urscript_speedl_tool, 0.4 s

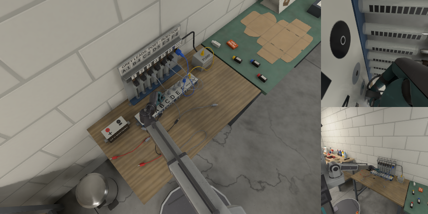R -6 1109 589, 73 57 38, -38 -12 92, 0, tips 8 42 120, 16 64 122, 7 33 70, -8 29 64, -17 31 57. Base. Camera 1949, -2 90 43, 100 2 0

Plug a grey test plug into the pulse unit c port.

speedl(in_tool([-0.006, 0.014, -0.024, 0.00, 0.00, 0.00]), a=5)
rq_move(255)
set_thumb([-0.012, -0.097, 0.047])
set_index([-0.017, 0.091, 0.045])
set_middle([0.000, 0.003, 0.026])
set_ring([-0.001, 0.002, 0.026])
set_little([-0.001, 0.001, 0.020])
set_base([0.000, 0.000, 0.000])
